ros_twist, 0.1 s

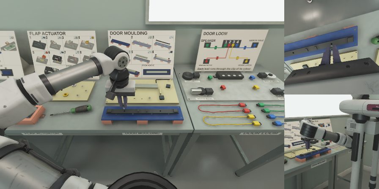R 626 86 85, -1 0 -100, 1 100 0, 9. Base. Head 0 44. Camera 252 0 507, 72 0 -69, 0 -100 0

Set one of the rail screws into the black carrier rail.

twist: {linear: {x: 0.000, y: 0.000, z: -0.045}, angular: {x: 0.00, y: 0.00, z: 0.00}}
gripper: {position: 0.000}
cmd_vel: {linear: {x: 0.000, y: 0.000}, angular: {z: 0.00}}
head: {pan: 0.00, tilt: 0.00}
